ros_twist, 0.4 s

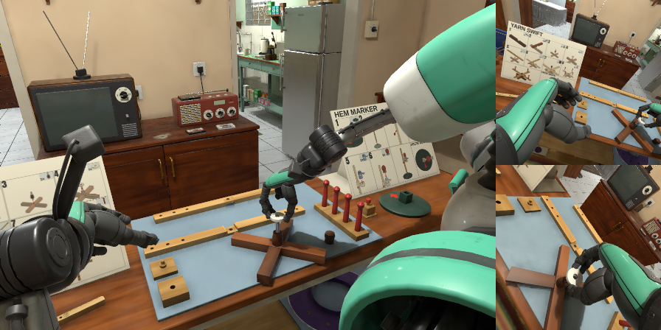R 469 -113 120, -1 1 -100, 100 9 -1, 28, tips 15 26 124, 24 69 126, 6 68 125, -10 43 56, -22 42 51. L 441 262 285, 7 -79 -61, -100 -9 0, 48, tips 15 -15 124, 21 -78 125, 4 -78 125, -12 -79 122, -27 -81 109. Base. Camera 62 443 552, 61 -68 -40, -75 -66 -2

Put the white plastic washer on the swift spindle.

right_twist: {linear: {x: 0.008, y: -0.012, z: -0.004}, angular: {x: -0.01, y: -0.06, z: -0.01}}
right_gripper: {position: 0.013}
right_thumb: {thumb_x: 0.000, thumb_y: 0.000, thumb_z: 0.000}
right_index: {index_x: 0.000, index_y: 0.000, index_z: 0.000}
right_middle: {middle_x: 0.000, middle_y: 0.000, middle_z: 0.000}
right_ring: {ring_x: 0.000, ring_y: 0.000, ring_z: 0.000}
right_little: {little_x: 0.000, little_y: 0.000, little_z: 0.000}
left_twist: {linear: {x: 0.000, y: 0.000, z: 0.000}, angular: {x: 0.00, y: 0.00, z: 0.00}}
left_gripper: {position: 0.048}
left_thumb: {thumb_x: 0.000, thumb_y: 0.000, thumb_z: 0.000}
left_index: {index_x: 0.000, index_y: 0.000, index_z: 0.000}
left_middle: {middle_x: 0.000, middle_y: 0.000, middle_z: 0.000}
left_ring: {ring_x: 0.000, ring_y: 0.000, ring_z: 0.000}
left_little: {little_x: 0.000, little_y: 0.000, little_z: 0.000}
cmd_vel: {linear: {x: 0.000, y: 0.000}, angular: {z: 0.000}}
